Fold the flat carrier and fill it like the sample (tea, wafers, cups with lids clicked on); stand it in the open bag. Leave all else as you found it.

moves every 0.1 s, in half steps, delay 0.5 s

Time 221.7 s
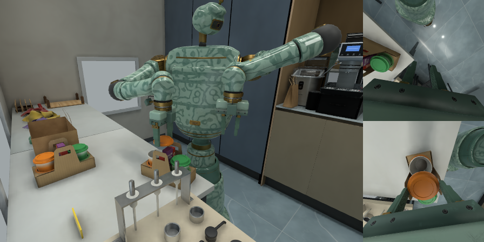C519 R483573413500600500547500588078e430532459 L548566412500600500597500475036e613483409

R461520520499506498500
R474538515
R492550507
R501546502e511538512
R503534501e512530509
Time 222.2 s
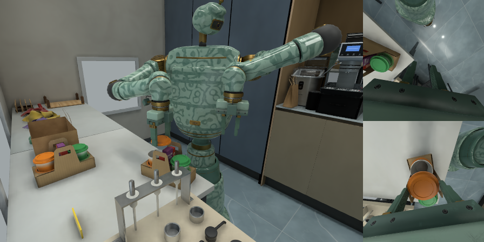C519 R480574414500600500548500587078e428532461 L548566412500600500597500475036e613483409

R500524500
R500518500
R501512502
hold
hold
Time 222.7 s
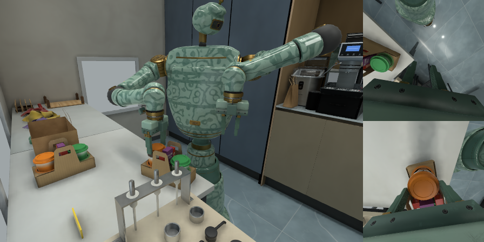C519 R476584417501600500550500586078e425540467 L548566412500600500597500475036e613483409

hold
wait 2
R500502500
R500506500
R501508502
R501508502
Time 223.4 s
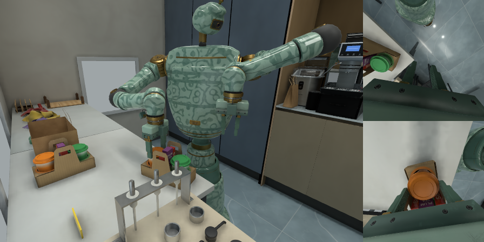C519 R476588417501600500550500586078e426543469 L548566412500600500597500475036e613483409

R500498500
R501498502500500500496
R500498500500500500508
hold
hold
R501500502
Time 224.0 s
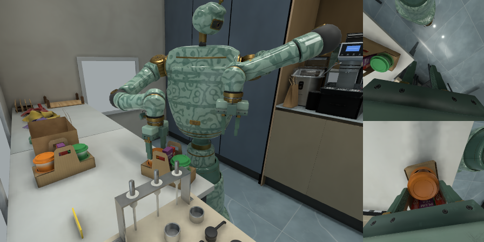C519 R475589416501600499550500586078e426544469 L548566412500600500597500475036e613483409

R501500502500500500510
R499498503501500502509
hold
hold
R500498500
